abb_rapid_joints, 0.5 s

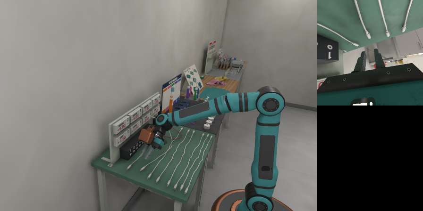R joints 5 3 115 55 56 -99, 720 94 78, 33 65 -68, -89 45 -1, 24. Base. Camera 470 1011 795, 18 -90 -39, -97 -22 5
MoveAbsJ [5.0,3.3,114.8,55.4,55.7,-99.0], vmax, fine, tool0;
g_MoveTo 23.9;
Set_base [0.0,0.0,0.0];

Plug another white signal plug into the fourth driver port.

MoveAbsJ [4.3,5.5,115.2,55.9,56.8,-103.3], vmax, fine, tool0;
Set_base [0.1,0.1,0.0];
